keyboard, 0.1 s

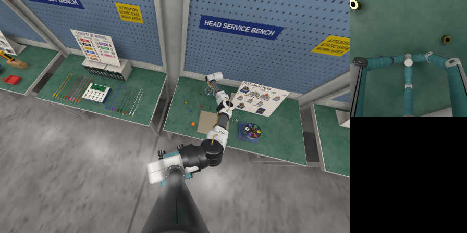R 375 1144 708, 0 100 0, -36 0 93, 11, tips 0 -12 199, 10 6 199, -10 6 199. Base. Camera 1179, 0 93 36, 100 0 0

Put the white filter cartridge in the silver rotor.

> d10 r11 s13 q1 x11
